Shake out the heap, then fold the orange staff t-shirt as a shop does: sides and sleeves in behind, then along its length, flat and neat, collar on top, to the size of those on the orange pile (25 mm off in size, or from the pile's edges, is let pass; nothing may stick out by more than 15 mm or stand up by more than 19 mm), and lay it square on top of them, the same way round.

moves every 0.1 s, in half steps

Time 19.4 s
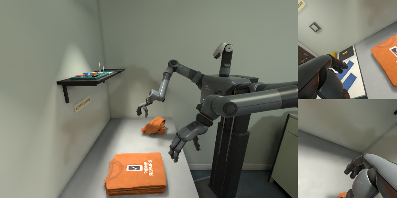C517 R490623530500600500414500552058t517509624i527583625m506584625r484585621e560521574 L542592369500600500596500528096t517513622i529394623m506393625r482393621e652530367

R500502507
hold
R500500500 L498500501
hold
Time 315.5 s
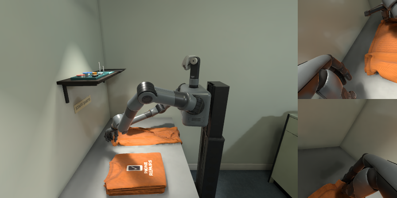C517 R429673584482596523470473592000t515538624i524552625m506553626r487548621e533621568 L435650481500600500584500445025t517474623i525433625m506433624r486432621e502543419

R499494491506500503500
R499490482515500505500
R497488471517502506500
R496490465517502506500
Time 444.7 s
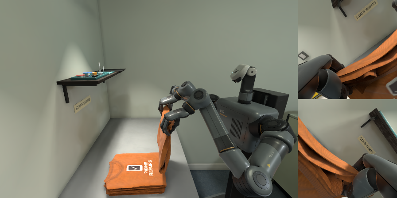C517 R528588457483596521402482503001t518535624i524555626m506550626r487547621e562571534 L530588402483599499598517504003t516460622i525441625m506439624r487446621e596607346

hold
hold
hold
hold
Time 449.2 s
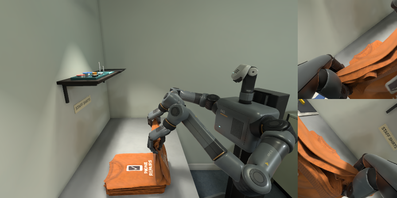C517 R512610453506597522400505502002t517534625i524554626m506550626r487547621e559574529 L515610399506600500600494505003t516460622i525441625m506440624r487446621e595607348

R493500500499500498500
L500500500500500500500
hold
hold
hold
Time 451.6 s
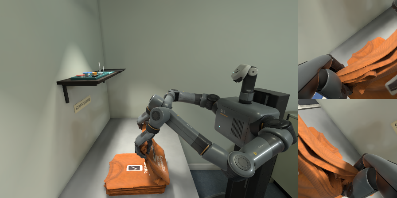C517 R497616452518595523402518503002t517534625i524554626m506550626r487547621e555576521 L500616398520598501598480505003t516460622i525441624m506440624r487446621e587600358

R474514499499500491500 L474514499499500491500
R476514498499500491500 L477516500499500491500
R474516499499500491500t501518494 L476516498499500491500
R476518498500500488500 L476518498500500488500
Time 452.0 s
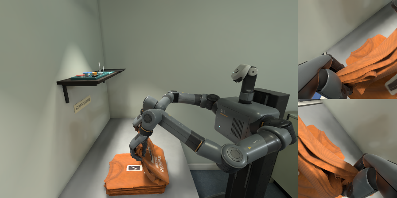C517 R492619452526594523403526503002t517534625i524554626m506550626r487547621e553578516 L494619397527596501596473505003t516460622i525441624m506440624r487446621e584596364

R477518500500500488500 L476518498500500488500
R477520500501500490500 L477518500501500490500
R478520499501500490500 L477520500501500490500
R480518498499500491500 L478520499499500491500
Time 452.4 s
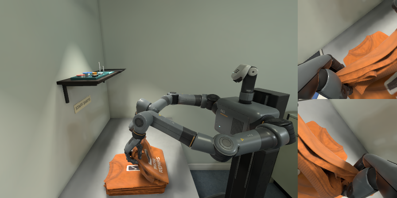C517 R487624452534591524406534503001t518534625i524554626m506550626r487547621e551579510 L489624397536593502593464504003t516460622i525441624m506440624r487446621e580590374

R481518499499500491500 L481518499500500493500
R487514501500500493500 L487514501500500496500
R493510500500500496500 L493508500500500496500
R497504499 L496502498
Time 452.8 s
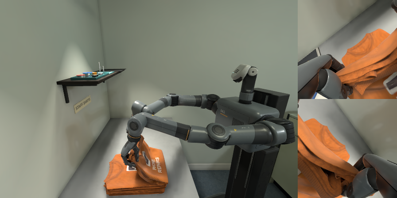C517 R484627451539589523408540503001t518534625i524554626m506550626r487547621e550581506 L487627397541591502591459504003t516460622i525441624m506440624r487446621e578584386

hold
hold
hold
R500500500
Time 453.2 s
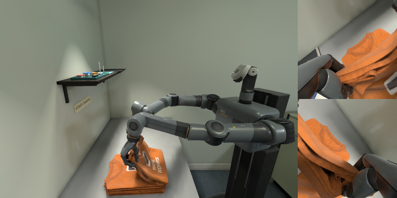C517 R484627451539589523408540503001t518534625i524554626m506550626r487547621e550581506 L486627397541591502591459504003t516460622i525441624m506440624r487446621e578583388

hold
hold
hold
hold
R502500499 L502500499 B501500500
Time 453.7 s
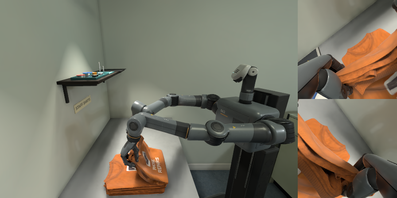C517 R484627451539589523408539503001t518534625i524554626m506550626r487547621e550581506 L486627397541591502591459504003t516460622i525441624m506440624r487446621e578583388

R503500498 L506500499 B502500499
R506500499 L509500499 B503500499
R508498498500498500500 L510500497 B504500498
R511498498 L512500497 B505500498
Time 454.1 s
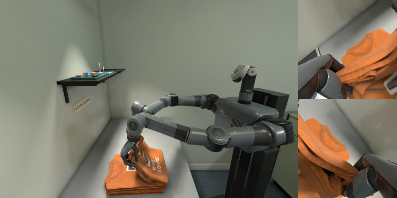C517 R484627452539589523408539503001t518534625i524554626m506550626r487547621e549581507 L486627397540591502591460504003t516460622i525441624m506440624r487446621e577586382

R512500497 L515500498 B506500497
R514500496 L517500497499498498500 B507500497
R518498494499498498500 L520500495 B509500496
R519498493 L522500494502498499500 B510500496
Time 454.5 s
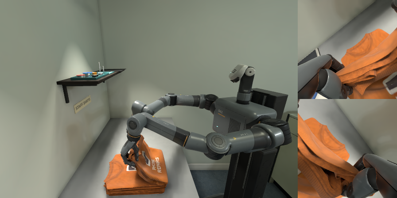C517 R484627453539589523408540503001t518534625i524554626m506550626r487547621e548581509 L486627399541591501591459504003t516460622i525441624m506440624r487446621e574591376

R519500493502498499500 L524500493502498499500 B510500496
R521500492502498499500 L526500489 B511500496
R523500491500498500500e502492508 L529500490500498500500 B512500494
R526500492500498500500 L528500493e512518465 B513500493
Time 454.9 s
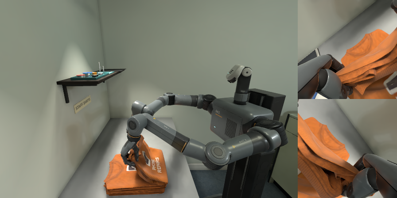C517 R484627453539589523408540504001t518534625i524554626m506550626r487547621e544581512 L486627398540592501592460503003t516460622i525441624m506440624r487446621e571597368

R527498494500498500500 L531500494501498497500 B513500493
R527498491499496498500 L532498491501496497500 B514500493
R528500488 L535500489 B515500492
R530500487500496500500 L535500489500498500500 B516500492
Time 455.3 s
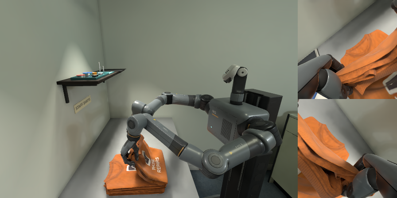C517 R484627453540589523408540504001t518534625i524554626m506550626r487547621e541580515 L486627399541591501591459503003t516460622i525441624m506440624r487446621e566601361

R530500487 L537500488499496498500 B516500493
R530500487500496500500 L538498485 B516500492
R532498488 L538500485502496499500 B516500491
R532498488500498500500 L540500489 B517500491
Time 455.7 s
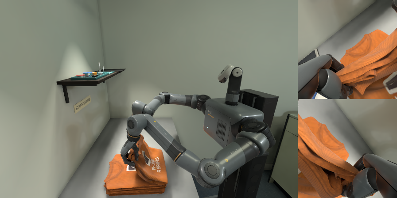C517 R484627453539589523408539504001t518534625i524554626m506550626r487547621e537580519 L486627399540591502591460503003t516460622i525441624m506440624r487446621e561606355

R532500488500496500500 L539498487499496498500 B517500491
R531500486499496498500 L538500485499496498500 B517500492
R532500484501496497500 L538500485 B517500491
R532498484502496499500 L540498486500496500500 B517500491
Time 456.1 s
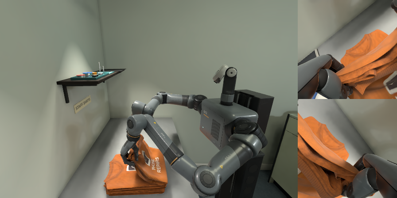C517 R484627453540589523408540504001t518534625i524554626m506550626r487547621e532581521 L485627399540592501592460503003t516460622i525441624m506440624r487446621e556611351

R531498486500496500500 L539500487 B516500491
R532500488500496500500 L539500487501496497500 B516500491
R532500488499496498500 L537498488501496497500 B516500490
R530500487 L537500488499498498500 B516500490
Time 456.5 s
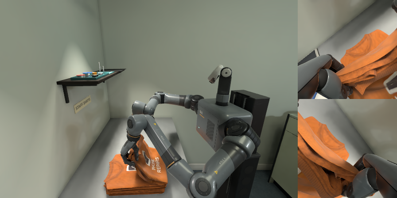C517 R484627453540589523408540504001t518534625i524554626m506550626r487547621e527581524 L486627399540591501591460503003t516460622i525441624m506440624r487446621e551615347

R527500487500498500500 L534500487499498498500 B515500491
R527500487500496500500 L533500485499496498500 B514500492
R527498487500496500500 L533500485500496500500 B514500492
R528498488500496500500 L533498485e520506479 B514500492
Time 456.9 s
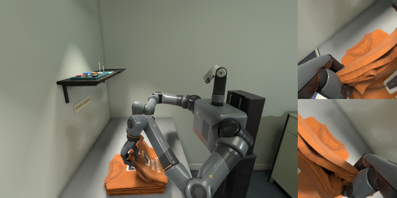C517 R484627453539589523408539504001t518534625i524554626m506550626r487547621e523581525 L486627398540592501592460503003t516460622i525441624m506440624r487446621e546617344

R525500488 L531498489501498497500e517500478 B513500492
R522500490502498499500 L526500489501496497500e515496478 B512500492
R522500490502496499500 L526500489e516498479 B511500493
R519498489 L525498490500498500500e516498479 B510500494
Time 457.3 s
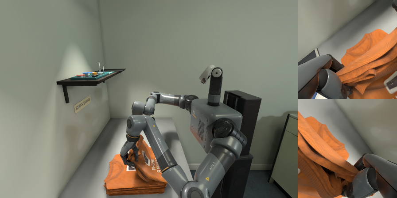C517 R484627453539589524408540504001t518534625i524554626m506550626r487547621e519581526 L486627398541591502591459503003t516460622i525441624m506440624r487446621e543617340

R519498489499498498500 L525498490500498500500e515498482 B509500494
R516500491 L520500491500498500500e513498486 B508500494
R514500492500498500500 L517500493500498500500e511498487 B507500495
R512500493500496500500 L514500492499498498500 B506500496
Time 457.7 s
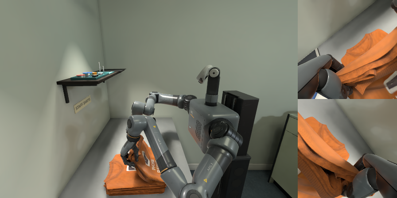C517 R484627452540589523408540504001t518534625i524554626m506550626r487547621e517581527 L486627398541591502591459504003t516460622i525441624m506440624r487446621e541617337

R510498494 L514500492499498498500 B505500497
R508498493m500494497 L510498494 B504500497
R506500494 L509498495 B503500498
L505498497500498500500
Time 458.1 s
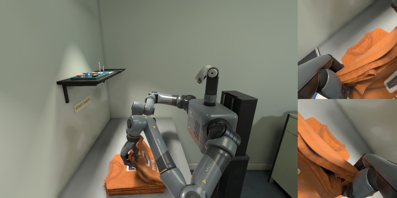C517 R483627451540589523408540504001t518534625i524554626m506550626r487547621e515582526 L486627397541591501591459504003t516460622i525441624m506440624r487446621e540617336

R502500499500498500500 L502500496
R501498497
hold
hold
hold
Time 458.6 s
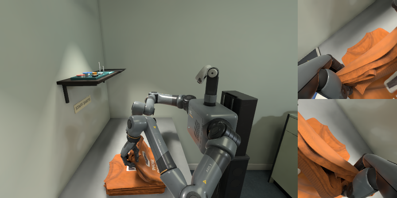C517 R484627451539589524408540503001t518534625i524554626m506550626r487547621e515582526 L486627397541591502591459505003t516460622i525441624m506440624r487446621e540617336

hold
hold
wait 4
R494504501501500497500 L494504501501500497500e498494497
R487510501500500496500e497490495 L487510501501500495500e494484497
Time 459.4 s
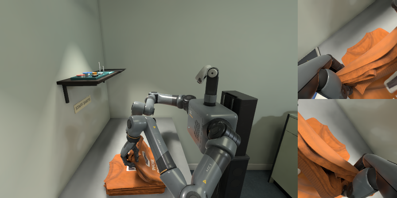C517 R483627451540588524409541503001t518534625i524554626m506550626r487547621e515582526 L486628397541591502591458504003t516460622i525441624m506440624r487446621e540617336

R479516500499500491500e496480493 L479514500499500491500e490476494
R475518501501500490500t501519494m500493497e494490490 L477518500499500491500e486472496
R475520501501500490500t501522493i499487495e492504486 L475520501501500490500e486470496
R475520501498500489500t501518494i499489496m500494497 L475520501501500490500e486468496
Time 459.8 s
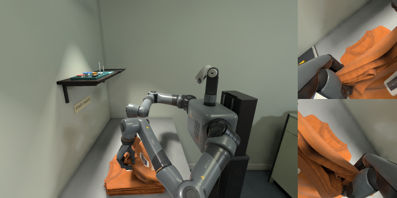C517 R478631451546585524412547503001t518534625i524554626m506549626r487547621e514580524 L481631397548588502588452504003t516460622i525441624m506440624r487446621e537611335

R475520501498500489500 L475520501501500490500e486470499
R475522501501500490500 L477522500501500490500e485472502
R477522500501500490500 L477522500501500490500e486474504
R477522500499500491500 L477522500501500490500e484470505
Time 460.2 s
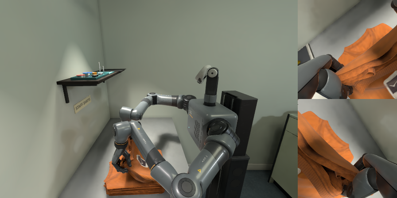C517 R473636451553581524416554503001t518534625i524554626m506549626r487547621e512582520 L476636397555584502583445504003t516460622i525441624m506440623r487446621e533605335

R478522501499500491500 L479522500501500490500e485474506
R479524500500500488500 L479524500501500490500e485490513
R481524499500500488500 L479524500500500488500
R481526499500500488500 L481524499500500488500
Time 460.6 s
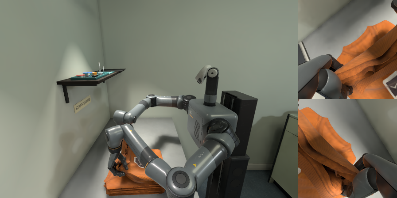C517 R469641452560576524421561503001t518534625i524554626m506549626r487547621e510585515 L471641397562578503578438504003t516460622i525441624m506440623r487446621e530602339

R479526500500500488500 L481524499500500488500
R481526499500500488500 L481526499502500487500i499516494
R483526498500500488500 L481528499502500487500
R483528498500500488500 L483528498500500488500
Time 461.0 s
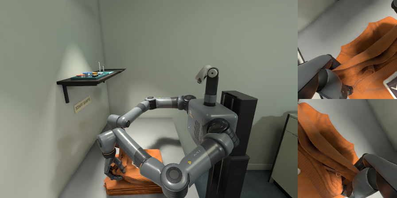C517 R465647451567570525427569503001t518534625i524554626m506549626r487547621e508588509 L467647397570572503572430503003t516460622i525441624m506440623r487446621e526603344

R483528498500500488500 L483528498500500488500
R484528500500500488500 L484528500500500488500
R484526500500500488500 L486526499500500488500
R486522499501500490500 L487522498499500491500
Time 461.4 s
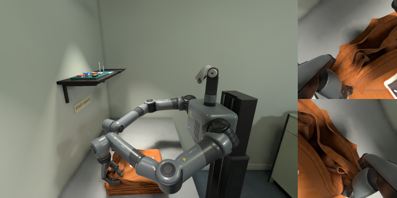C517 R461653451574563525434575504001t518534625i524554626m506549626r487547621e507592501 L464653397576565503565424503003t516460622i525441624m506440623r487446621e522604351

R490518499500500493500 L490518499500500493500
R495512499500500496500 L496514500500500496500
R498506501
R500502500 L500502500500500500500
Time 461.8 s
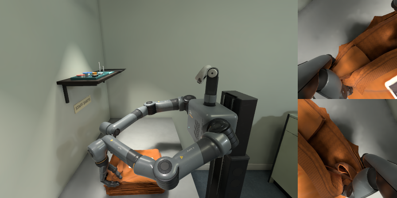C517 R460656451576560525438578504001t518534625i524554626m506549626r487547621e507593496 L463656397579562503562421503003t516460622i525441624m506440623r487446621e521605355

hold
hold
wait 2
L500498500
R500498500t500514496i499492497m500498498r500503500 Lt504482492i499512495m500504498r500498500
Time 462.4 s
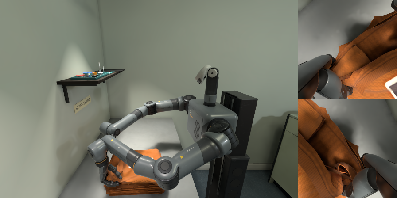C517 R460656451576560525437578504001t518534625i524554626m506549626r487547621e507593497 L463656397579562504562421503003t516460622i525441624m506440623r487446621e521605355

Rt499501498i501505500m500510500r499513501 L498496501t502498498i500500499m500496500r499491501
R498496501t499488499i502516499m500518500r498522501 L497496499t501516501i501488500m500487501r498482500
R498496501t499484499i502518499m500520500r498523500 Lt501521501i501484500m500486501r499486500
R497496499t499483499i502517498m500514498 L498496501t500522501i502484500m500488501
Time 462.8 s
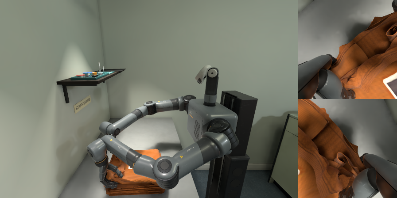C517 R460655451576560525437578504029t517523624i526570625m506568625r485570622e507593496 L462655397579562504561421503031t517476623i526429624m506428624r485430621e521604355

R499496498t500491500i501509499m500511499r499508499 L498496501t500511500i501492500m500495500r499494500
R500496500t500497500i500503499m500506499 L500496500t500503500i500498500
R498496501 L500496500
R498496501t500501500i500499500r500501500 L497496499
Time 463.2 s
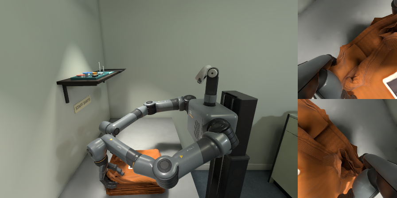C517 R459654451576560525437578504041t517518623i526575624m506575624r485575621e507593496 L462654397579562504562421503041t517482623i526424624m506425624r485425621e521604355

R500496500 L497496499
L500498500
R500498500
hold
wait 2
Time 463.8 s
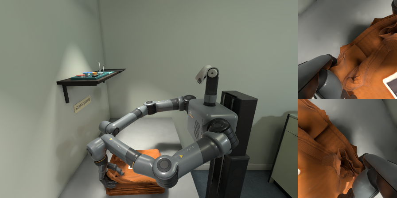C517 R459654451576560525437578504041t517518623i526575624m506576624r485575621e507593496 L462654397579562504562421503041t517482623i526424624m506425624r485425621e520604355

R491500501501500502500 L490500499
R481500499 L480498498499500503500
R471498498500500504500 L471498498500500507500
R465498499500500507500 L466498497501500509500
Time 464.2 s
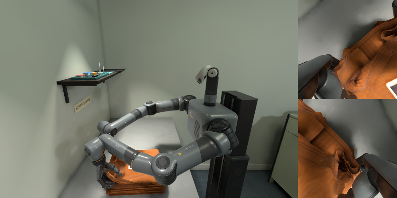C517 R455654451575561525436577504041t517518623i526575624m506576624r485575621e507592492 L458654397577563503563423503041t517482623i526424624m506425624r485425621e519603358

R462498501501500509500 L465496495501500509500
R462498501501500509500 L462496494501500509500
R459496501499500510500 L458496492499500510500
R456494500498500513500 L457494493498500513500
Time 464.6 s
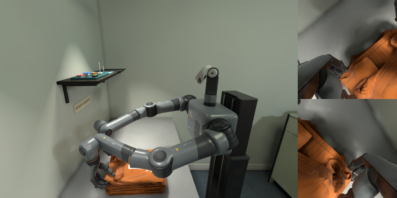C517 R446653451571566525431573504041t517518623i526575624m506576624r485575621e507591483 L449653395573568504568427503041t517482623i526424624m506425624r485425621e516600364

R460492502501498513500 L461490493498500513500
R466494506502498511500e519488424 L466490494500500512500
R472488504499500510500e514484441 L473490493500500512500
R476480502500500512500e499484510 L482486492499500510500
